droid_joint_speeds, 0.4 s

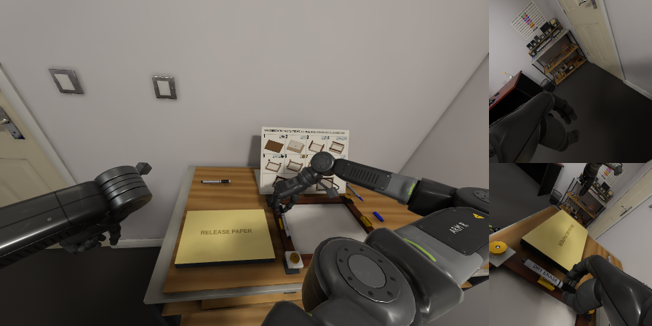R joints 90 124 -95 114 122 -61 -65, 230 -494 72, 0 0 -100, 72 70 0, 10, tips 15 33 124, 24 59 126, 6 59 125, -10 43 56, -22 42 51. L joints 103 -1 -96 88 66 -109 127, 487 -45 129, 5 2 -100, -74 -67 -5, 17, tips 15 -31 124, 23 -63 125, 6 -63 125, -10 -40 66, -21 -39 59. Torso joints 231. Base. Head -50 30. Camera 100 -73 537, 51 -66 -55, -76 -64 7

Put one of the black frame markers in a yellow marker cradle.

[0.01, -0.06, -0.05, -0.07, 0.04, -0.04, -0.07, 1.00, 0.000, 0.000, 0.000, 0.000, 0.000, 0.000, 0.000, 0.000, 0.000, 0.000, 0.000, 0.000, 0.000, 0.000, 0.000, 0.00, 0.00, 0.00, 0.00, 0.00, 0.00, 0.00, 0.83, 0.000, 0.000, 0.000, 0.000, 0.000, 0.000, 0.000, 0.000, 0.000, 0.000, 0.000, 0.000, 0.000, 0.000, 0.000, 0.000, 0.000, 0.000, 0.000, 0.00, 0.00]
